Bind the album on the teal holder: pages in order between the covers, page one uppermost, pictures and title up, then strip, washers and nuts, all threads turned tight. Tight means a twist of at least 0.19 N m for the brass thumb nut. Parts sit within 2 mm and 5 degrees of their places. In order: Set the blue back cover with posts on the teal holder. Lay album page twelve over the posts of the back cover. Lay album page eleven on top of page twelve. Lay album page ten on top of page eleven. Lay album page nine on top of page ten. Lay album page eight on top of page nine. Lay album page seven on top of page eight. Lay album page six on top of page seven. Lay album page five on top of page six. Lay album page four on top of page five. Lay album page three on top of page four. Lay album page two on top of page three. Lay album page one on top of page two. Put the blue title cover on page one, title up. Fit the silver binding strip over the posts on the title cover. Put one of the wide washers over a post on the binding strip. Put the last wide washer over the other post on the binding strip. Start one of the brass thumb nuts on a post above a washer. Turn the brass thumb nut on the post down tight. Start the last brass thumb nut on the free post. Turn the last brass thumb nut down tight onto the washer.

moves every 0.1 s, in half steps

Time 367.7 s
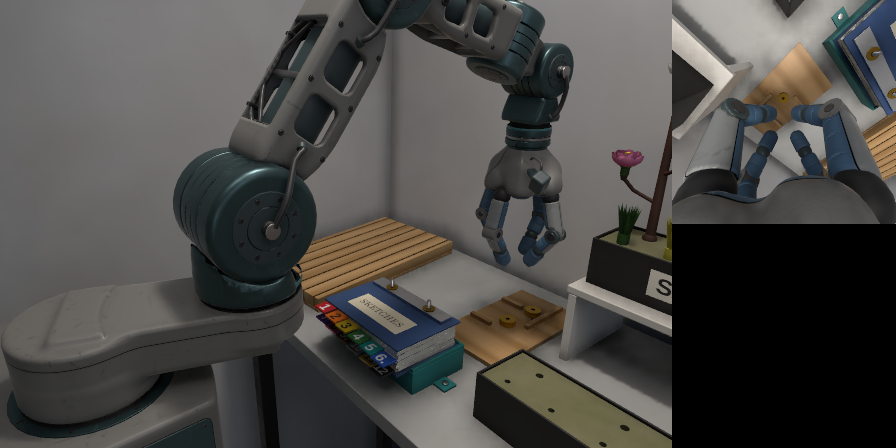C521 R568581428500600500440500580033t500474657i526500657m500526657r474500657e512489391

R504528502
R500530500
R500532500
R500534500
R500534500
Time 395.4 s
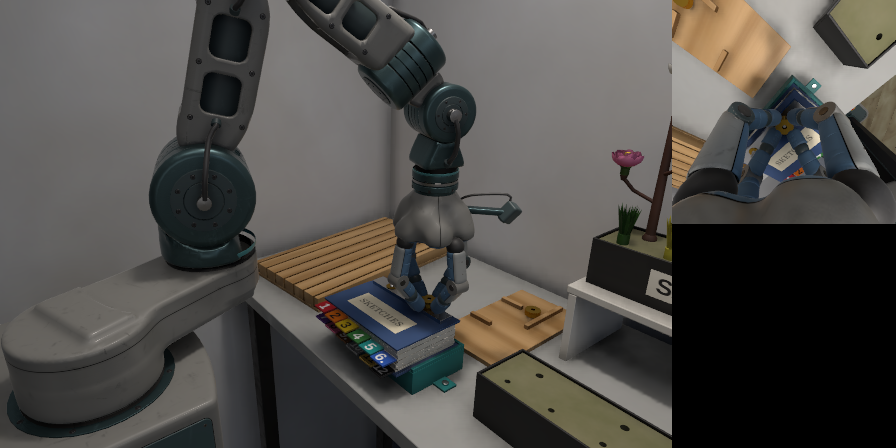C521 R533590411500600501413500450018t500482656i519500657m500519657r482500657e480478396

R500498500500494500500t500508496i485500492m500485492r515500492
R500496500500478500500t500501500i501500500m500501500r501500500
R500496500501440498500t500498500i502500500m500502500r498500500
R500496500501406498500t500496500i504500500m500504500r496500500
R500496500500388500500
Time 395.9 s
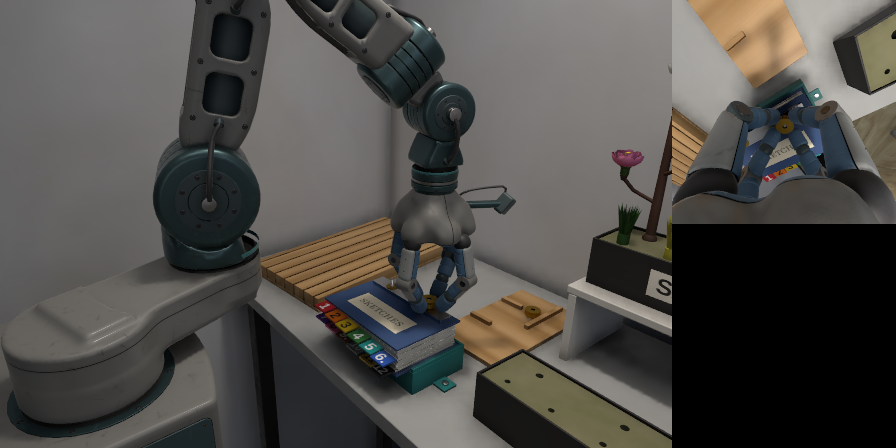C521 R533589411500600501440501420024t500479657i522500658m500522657r480500657e480477395

R500498500500384500500
R500500500500384500500r498500500
R499500497500384500500t500499500i501500500m500501500r498500500
R501500498500384500500t500498500r498500500
R500500500500384500500t500498501i501500500m500501500
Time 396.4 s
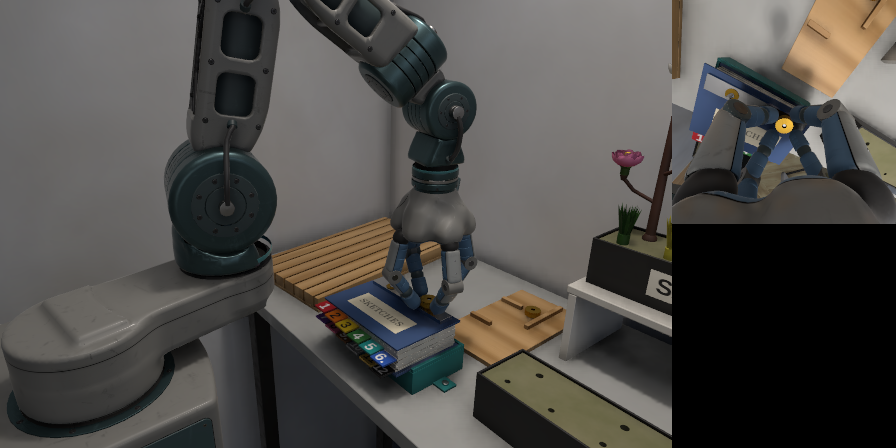C521 R533589411500600500543500410029t500476657i524500657m500524657r476500657e482477391

R500500500500384500500r499500500
R500500500501384498500
R500500500501384498500e512498474
R500500500500384500500
R501500498499384502500
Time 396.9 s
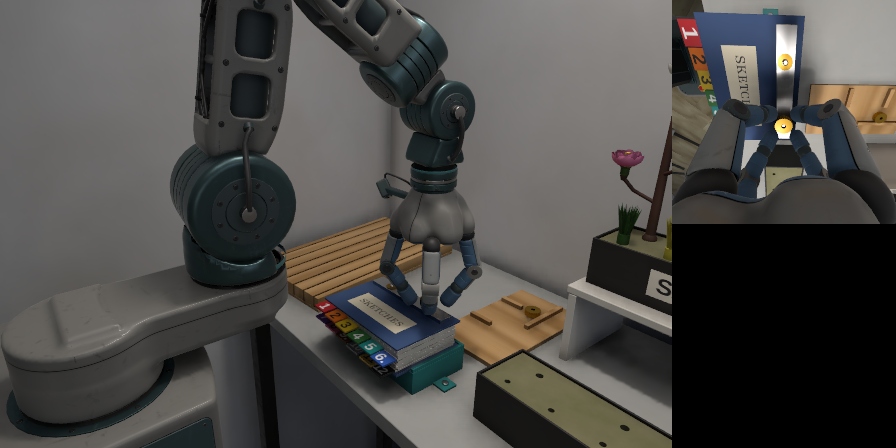C521 R533589411501600500600499495031t500475658i525500657m500525657r475500657e484476386

R500500500500384500500
R499500502500384500500
R500500500500386500500
R500500500500386500500
R500500500500384500500
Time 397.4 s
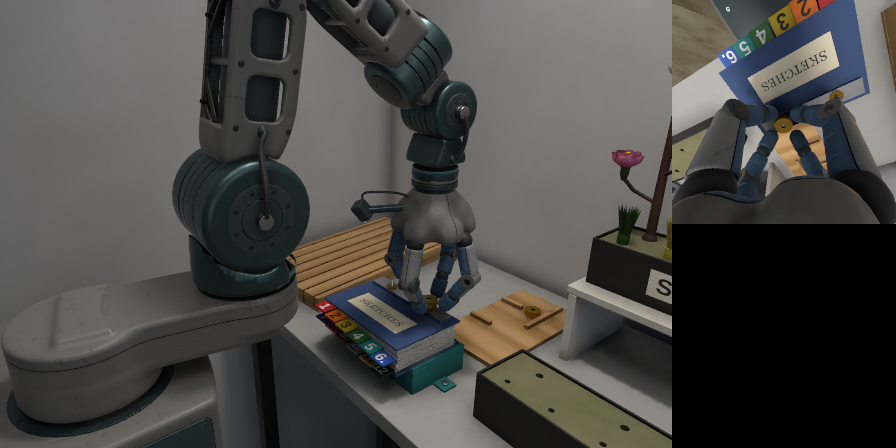C521 R533589411500600500552500585031t500475658i525500657m500525657r475500657e487476381

R500500500500384500500
R500500500500384500500
R500498500500384500500
R500498500500384500500
R500500500501384498500
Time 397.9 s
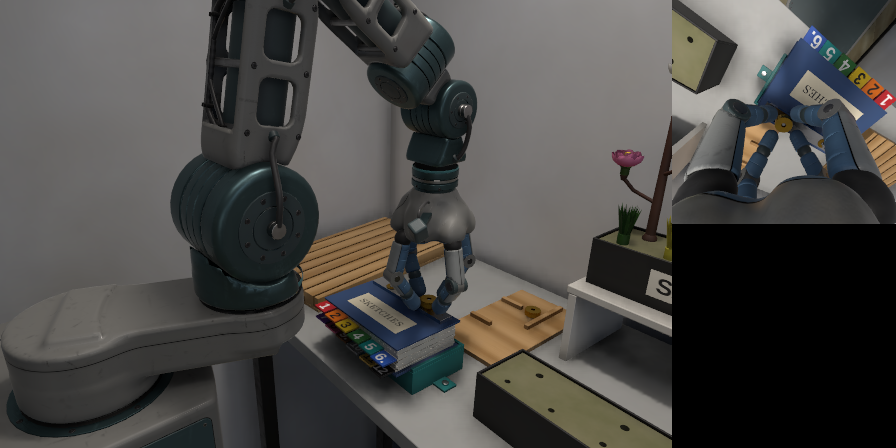C521 R533589411500600500449500586031t500475658i525500657m500525657r475500657e490477377

R500502500501384498500
R500500500500384500500
R500500500500384500500
R500502500500386500500
R500502500500392500500
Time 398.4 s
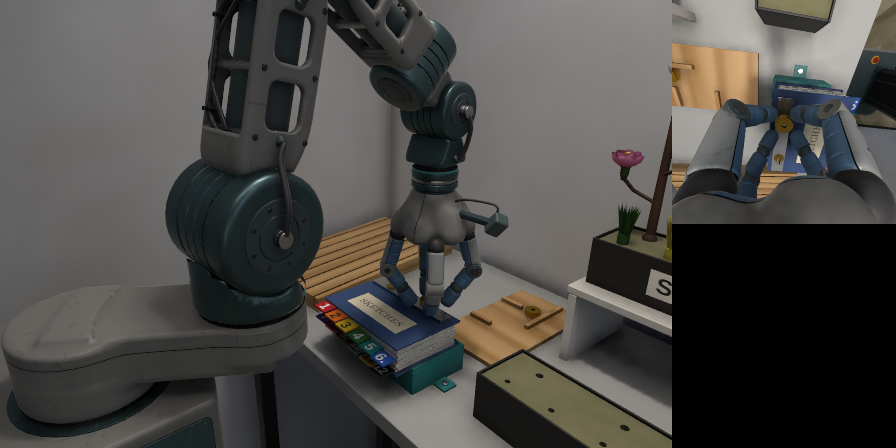C521 R533589411500600500400500496031t500475658i525500657m500525657r475500657e492477373

R500500500500432500500
R500500500500476500500
hold
hold
hold
hold
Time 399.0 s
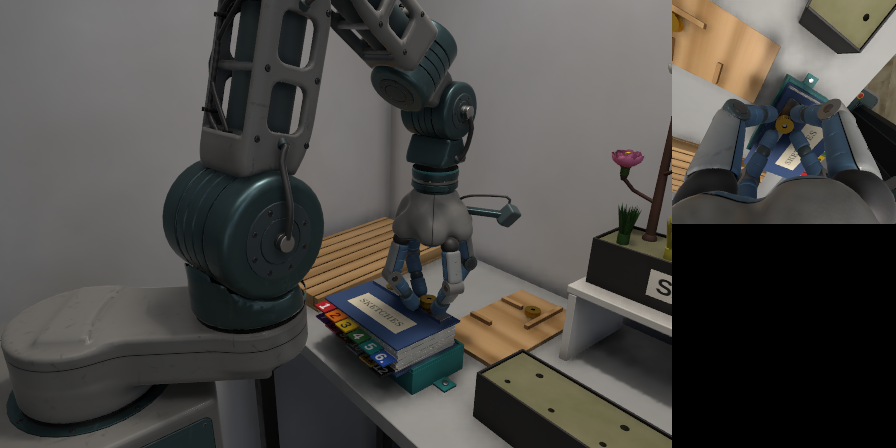C521 R533589411500600500406500466031t500475658i525500657m500525657r475500657e493478373

R500500500500528500500t500505500i495500500m500491500r509500500
R501500498500560500500
R500500500500588500500t500505500i495500500m500496500r504500500
R500500500500604500500t500505500i495500500m500501500r499500500
R500500500500610500500t500504498i494500497m500492497r507500497
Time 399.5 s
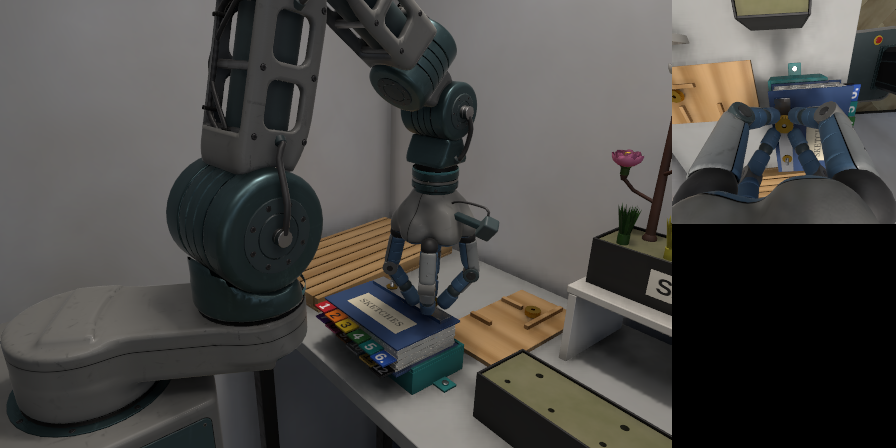C521 R533589411500600500406500535022t500480658i521500658m500521658r479500658e492477374

R500500500500612500500t500511494i483500491m500480490r519500490
R499502502500612500500t500517490i474500484m500470483r529500483
R500500500500612500500t500519489i472500482m500470481r530500481
R500500500500612500500i473500483r529500482
R500500500499614502500
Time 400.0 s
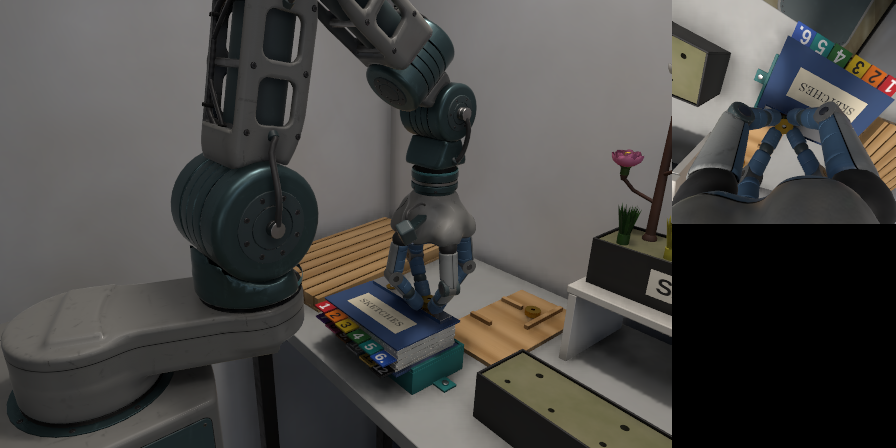C521 R533589411500600501483500598018t500481657i519500657m500518657r482500657e490477378

R499498502499614502500
R499498502500612500500
R499500502500612500500
R499498502500612500500
R499498502500612500500
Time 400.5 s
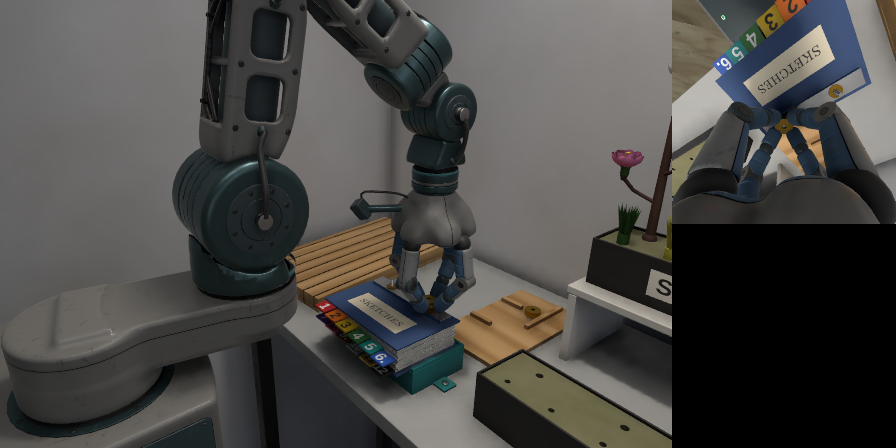C521 R533590410500600500577500564018t500481657i519500657m500518657r482500657e487476382

R499500502500612500500
R499500502502612501500
R499498502502612501500
R499498502500612500500
R499498502500612500500
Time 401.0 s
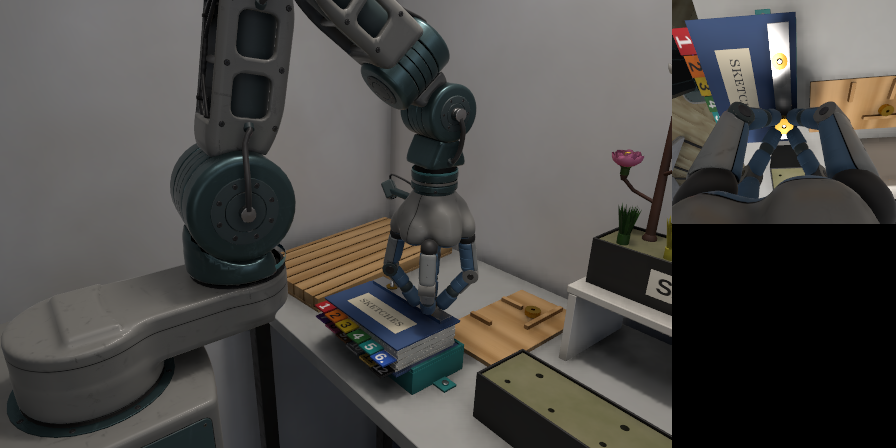C521 R533590410500600500594500466018t500482656i519500657m500518657r482500657e484476387

R499498502500612500500
R501500503502612501500
R501500503502612501500
R501498503500612500500
R501498503500612500500
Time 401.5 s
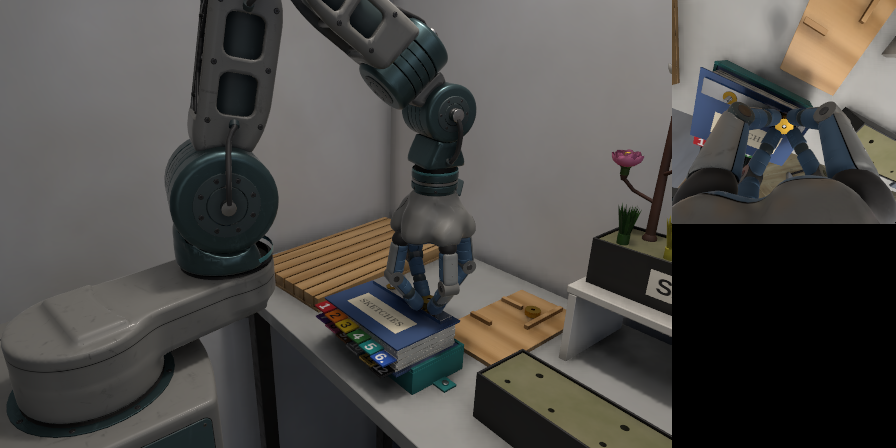C521 R533590410500600500518500402018t500482656i519500657m500518657r482500657e482477392

R501498503500612500500
R502498501500612500500
R502500501500612500500
R500500500501612498500
R500498500501604498500t500517490i473501483m499471481r529501482
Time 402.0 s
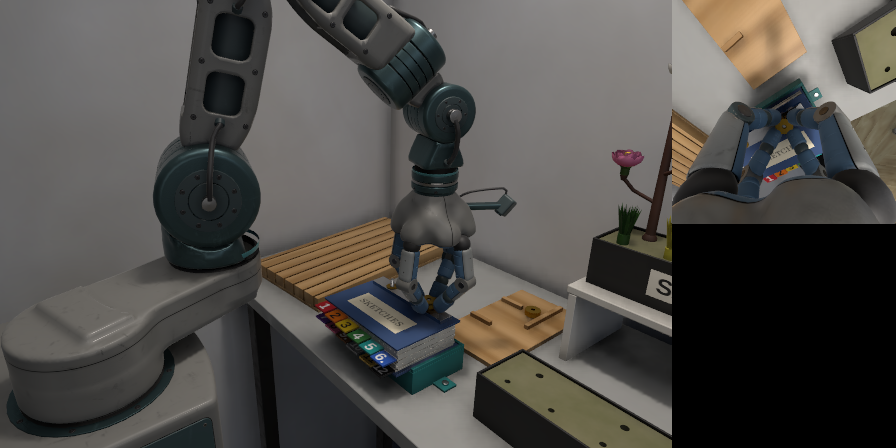C521 R533590411500600501424501435018t500481656i519500657m500518657r482500657e481477395

R500498500500566500500i473501483m499471481r529501482
Ri473501483m499471481r529501482
Rt500515492i476501486m498474484r526501485
Rt500512495i481501490m498479489r521501489
Rt500509496i486501493m499484492r516501492
R500498500500492500500t500503499i495500498m500494498r506500498
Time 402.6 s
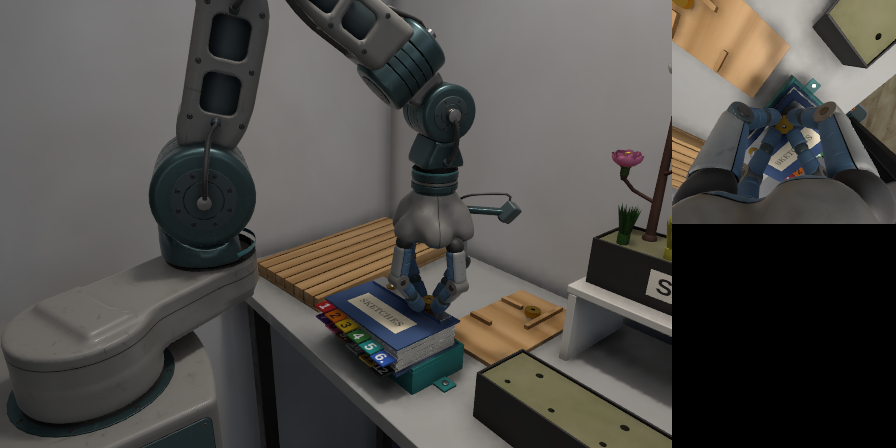C521 R533590411500600500414500450019t500481657i520500657m500519657r482500657e480477396

R502500501500478500500t500499500i501500500m500501500r499500500
R500498500500442500500t500497500i503500500m500503500r497500500
R500498500501406498500t500496499i503500499m500503499r496500499
R500498500501388498500
R500498500500384500500t500499500
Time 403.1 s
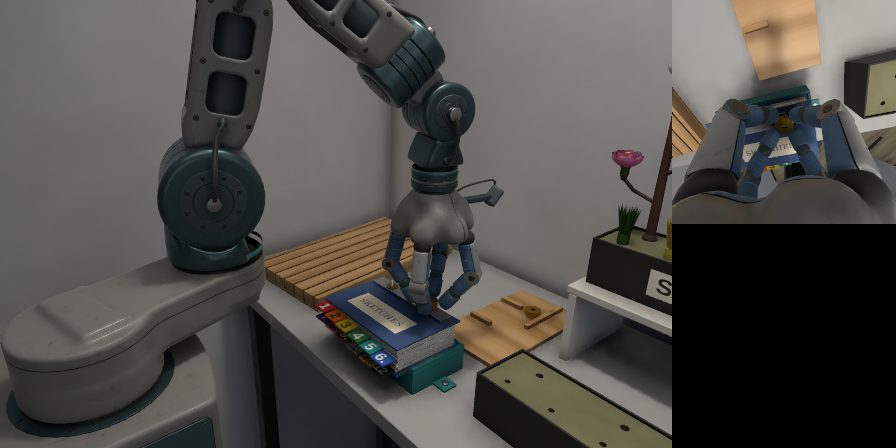C521 R533589411500600501469501405027t500477656i523500656m500522657r477500657e480477394

R500500500500384500500i501500500m500502500r498500500
R500500500500384500500t500499501i501500501m500502500
R500500500500384500500i501500501m500502500r498500501
R500500500500384500500i501500501
R500500500500384500500t500499500i501500500
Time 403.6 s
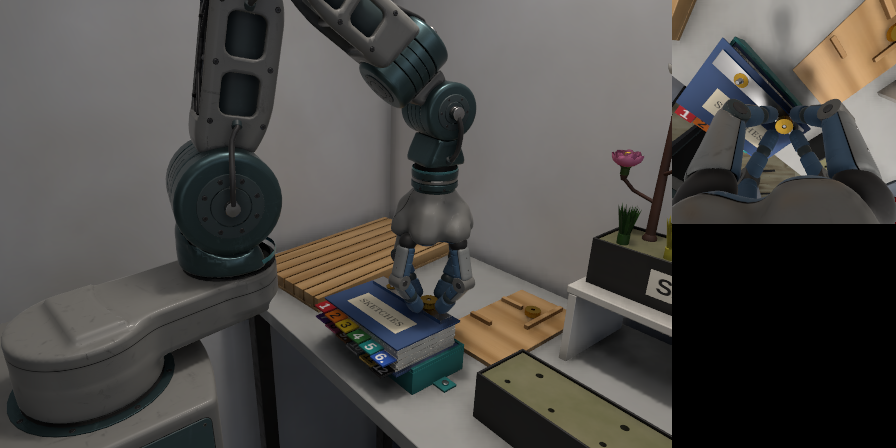C521 R533589411500600500569500428030t500476657i525500657m500525657r475500657e482477391

R500500500500384500500
R500500500500384500500e512500474
R501500498500384500500
R501500498500384500500
R500500500500384500500
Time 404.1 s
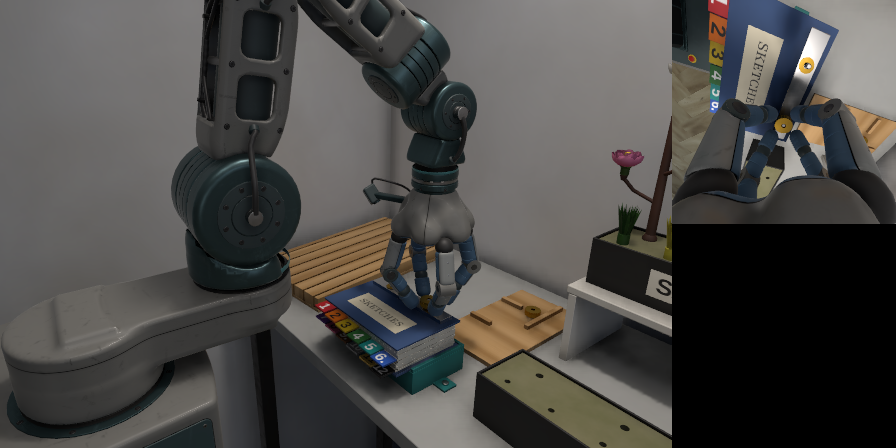C521 R533589411500600500596500527031t500475657i525500657m500525657r475500658e485476385

R499500502500384500500
R500500500500384500500
R500500500500384500500
R500500500500384500500
R500500500500386500500
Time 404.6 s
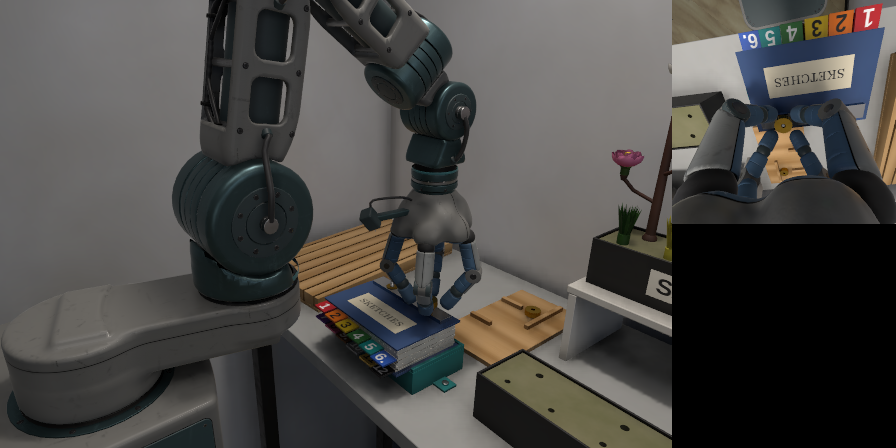C521 R533589411500600500522500598031t500475657i525500657m500525657r475500658e488477380

R500500500500386500500
R500500500500384500500
R500500500500384500500
R500500500500384500500
R500500500500384500500
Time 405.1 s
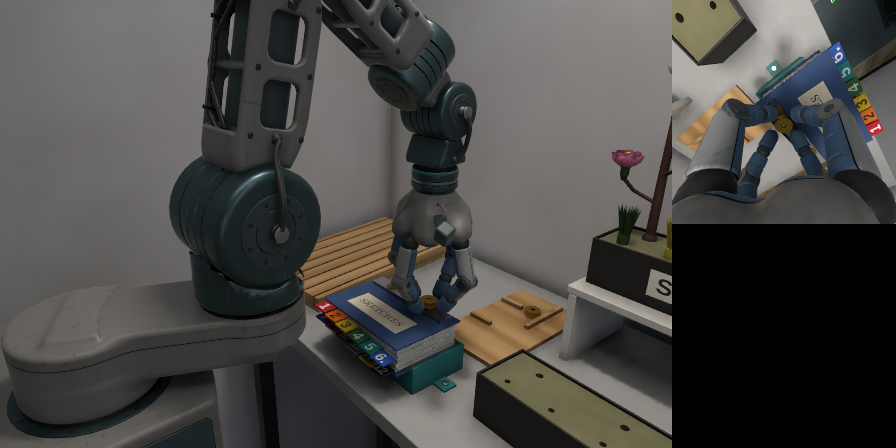C521 R533589411500600500424500565031t500475657i525500657m500525657r475500658e491477376

R500498500501384498500
R501500498501384498500
R501502498500384500500
R500502500500392500500
R500500500500432500500
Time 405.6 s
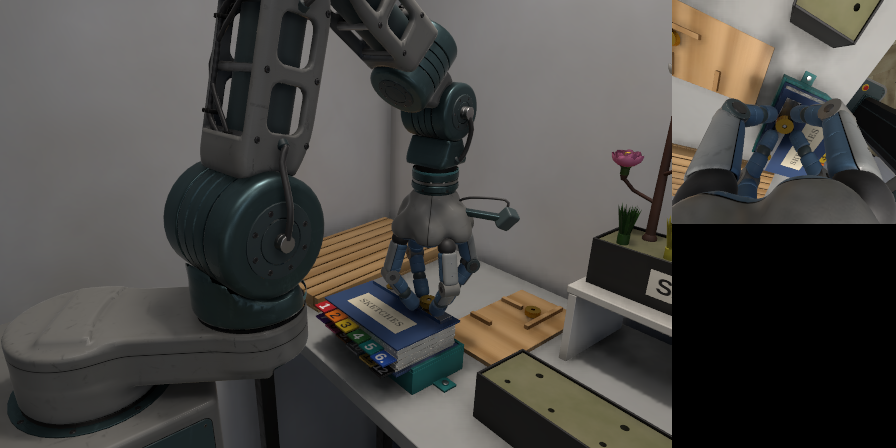C521 R533589411500600500405500470031t500475657i525500657m500525657r475500658e493478373

hold
R500500500
hold
hold
R500500500500500500500
R500500500500516500500t500509500i490500500m500491500r505500500
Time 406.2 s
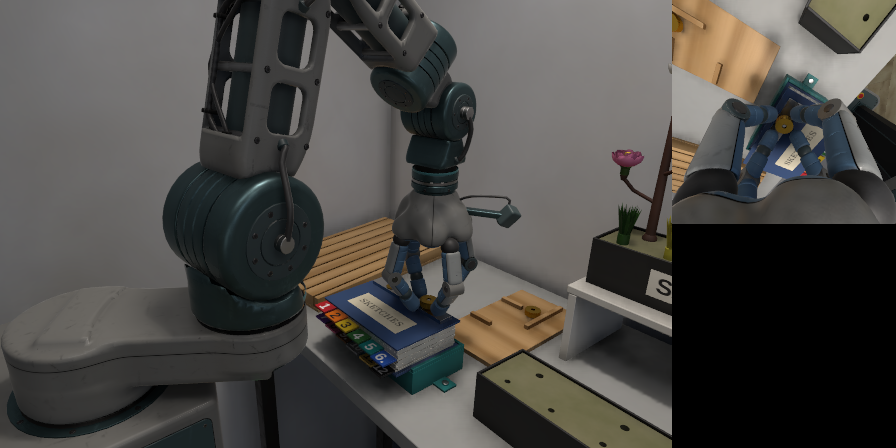C521 R533589411500600500405500467030t500475657i525500657m500525657r475500658e493478373

R500500500500544500500
R500500500500572500500t500504500i496500500m500495500r505500500
R499500502500594500500t500499500i501500500m500501500r505500500
R499502502500608500500t500502499i497500499m500497499r501500499
R500500500500612500500t500511495i483500492m500484492r513500493
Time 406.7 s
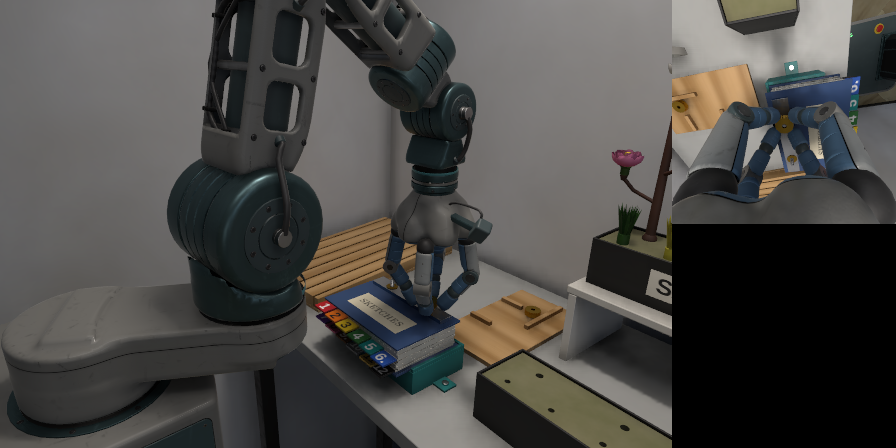C521 R533589411500600500410500544021t500480658i521500658m500520658r480500658e492477374

R500500500500612500500t500520490i470500483m500471484r525500485
R500500500500612500500t500525485i463500475m500464476r533500478
R499500502500612500500t500524486i464500476m500465477
R500500500500612500500
R499498502502612501500
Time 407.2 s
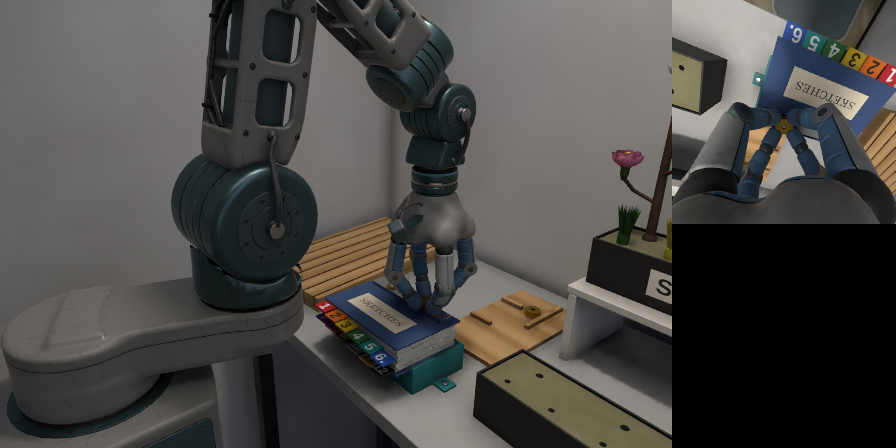C521 R533590410500600500493500600018t500482657i518500658m500518657r482500657e489477378

R499498502502614501500
R499498502500614500500
R499498502499612502500
R499498502499612502500
R500500500500612500500
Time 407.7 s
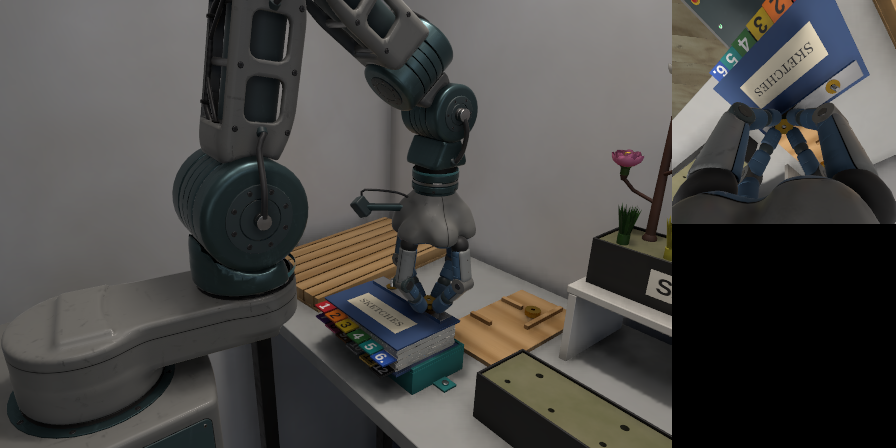C521 R533590410500600500583500556018t500482657i518500658m500518657r482500657e487477382

R500500500500602500500
R499498502500584500500
R499498502500570500500
R499498502500566500500t500521488i468499479m501469480r529499482
R499498502500566500500t500523487i465499476m501466477r532499479
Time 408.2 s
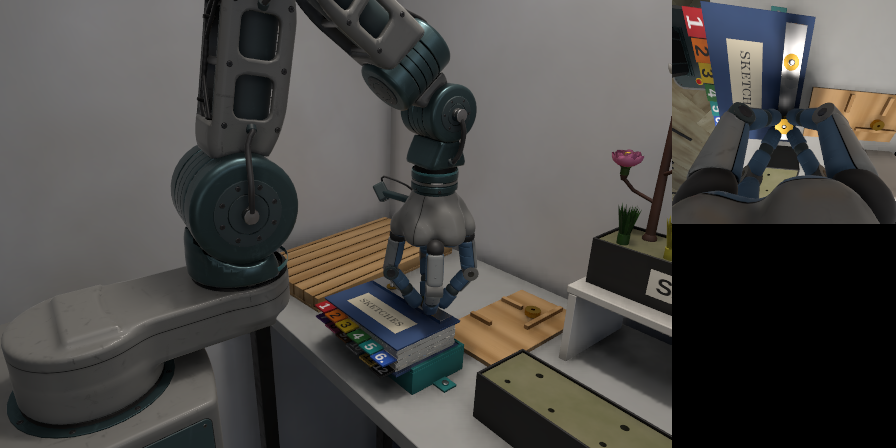C521 R533590411500600500599500486018t500482657i518500658m500519657r482500657e485477386

R500498500500566500500m501466477
R500498500500566500500m501466477
R499498502500566500500i465499476m501466477
R501498503500558500500
R501500503500540500500
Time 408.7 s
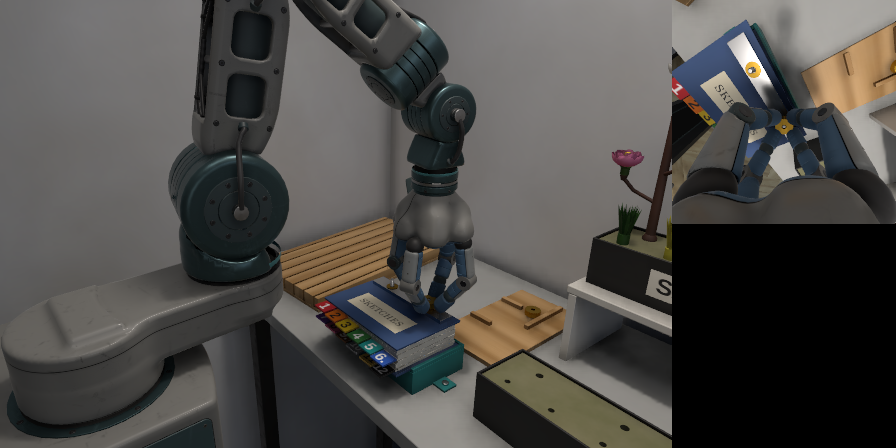C521 R533590411500600500577500436018t500482657i518500658m500519657r482500657e483477389

R500500500500528500500i465499476m501466477r532499479
R500500500500492500500i465499476m501466477r532499479
Ri465499476m501466477r532499479
Ri465499476m501466477r531499479
Ri465499476m501466477r531499479
Ri465499476m502466477r531499479
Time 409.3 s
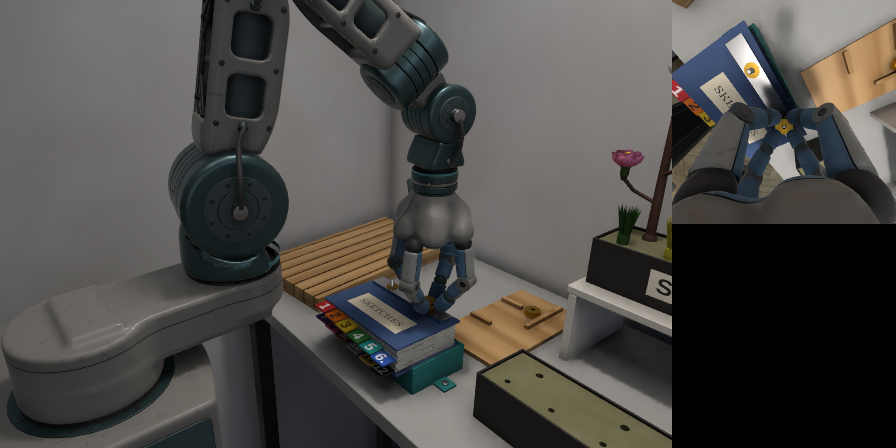C521 R533590411500600500578500437018t500482657i518500657m500518657r482500657e484477389

R500500500500504500500i465499476m502466477r531499479
R500500500500512500500i465499476m502466477r531499480
R500500500500514500500i465499476m502466477r531499479
Ri465499476m502466477r531499479
R500500500500504500500i465499476m502466477r531499479
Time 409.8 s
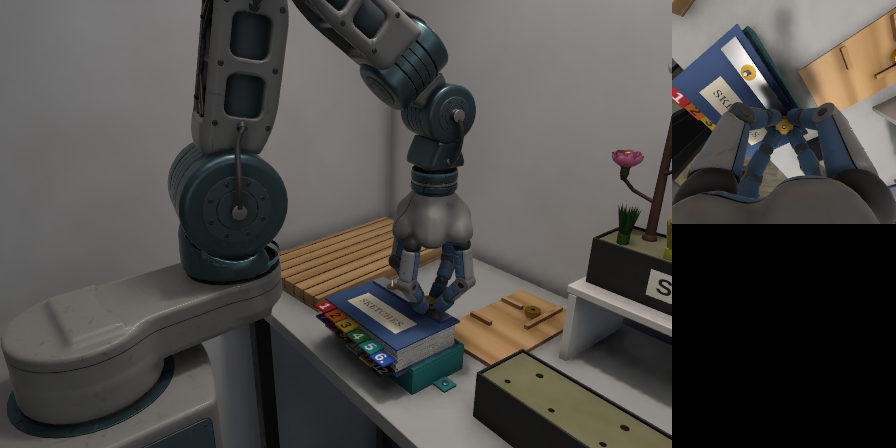C521 R533590410500600500574500432018t500482657i518500658m500518657r482500657e483477389

Ri465499476m502466477r531499480
Ri465499476m502466477r531499480
Ri465499476m502466477r531499480
Ri465499476m502466477r531499480
Ri465499476m502466477r531499480
Ri465499476m502466477r531499480
Ri465499476m502466477r531499480
Ri465499476m502466477r531499480
Ri465499476m502466477r531499480
Rt500520489i469499480m502470481r527499483
Rt500509496i486499493m501487493r512499494
Rt500499500i501500500m500501500r499500500
Rt500497500i503500500m500503500r497500500
Rt500495500i504500500m500504500r496500500
Ri504500500m500504500r496500500
Ri503500500
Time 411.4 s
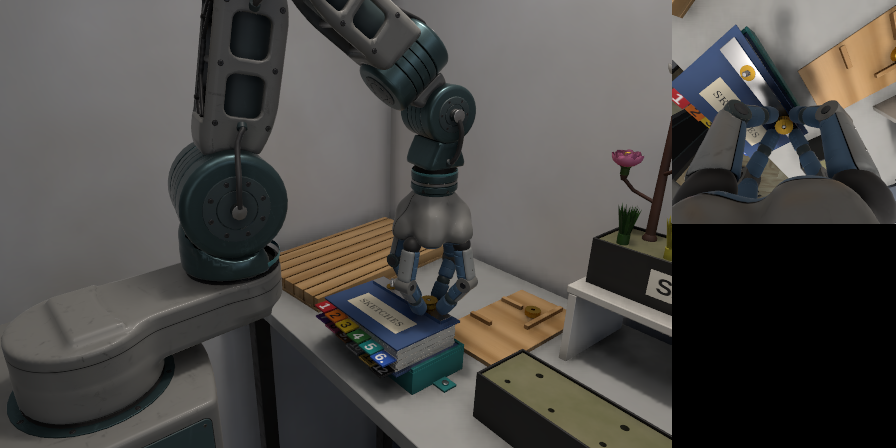C521 R533590410500600500573500432028t500476657i523500658m500524658r477500657e483477389

Ri502500500m500502500
Rt500499500
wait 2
R500488500
R500472500r499500500
R500468500
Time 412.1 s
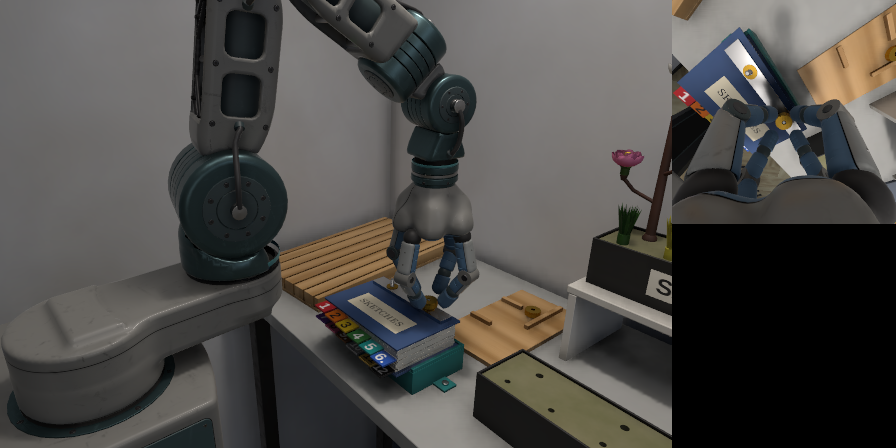C521 R533586410500600500573500432031t500475657i525500658m500525658r475500657e481476388

R500476500
R500484500
R500488500
R500492500
hold
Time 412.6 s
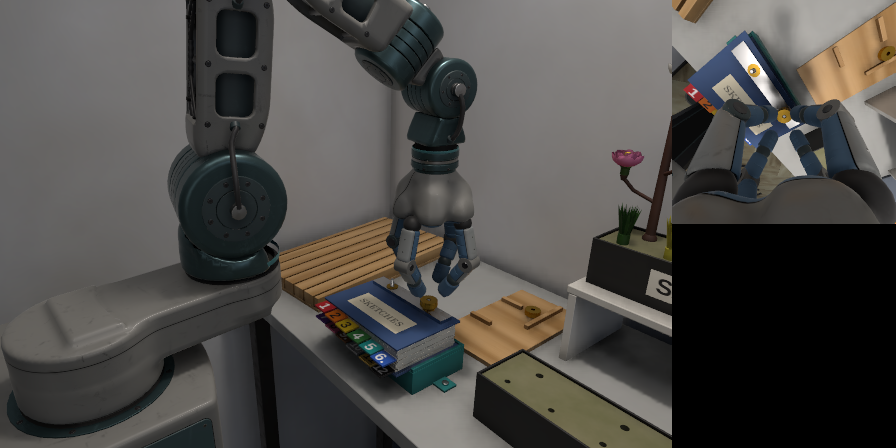C521 R533582411500600500573500432031t500475657i525500658m500525658r475500657e478476387

hold
hold
R549498522496482503500t500509500i489500499m500490499r509500500
R599498544493466505500t500512500i487500499m500487499r511500500
R620504556492458507500t500511500i489500500m500489500r512500500
R616502554493458505500t500505500i495500500m500495500r505500500
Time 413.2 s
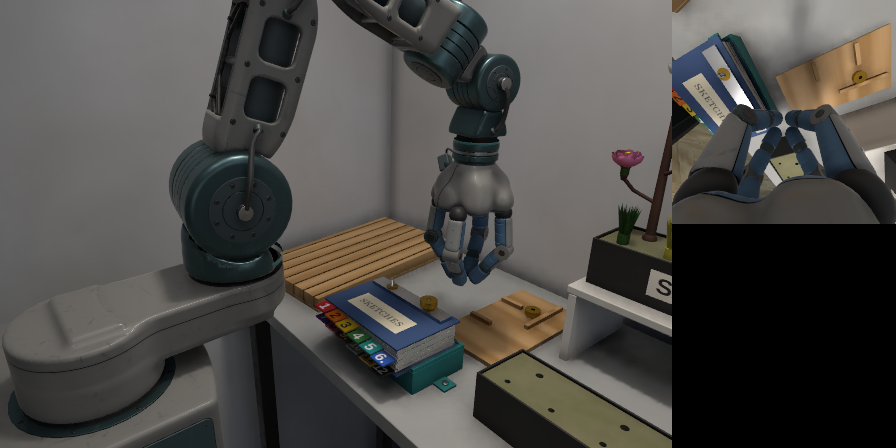C521 R550582418497600496585500448010t500486658i514500657m500515657r484500657e495481394

R615500553492458502500t500501500i499500500m500499500r501500500
R617502552491458500500t500505498i493500497m500493497r506500497
R608510549493462501500t500501500i499500500m500499500r501500500
R591518542493468501500t500503498i494500497m500495497r505500497
R558534527496478500500t500499500i501500500m500500501r501500500
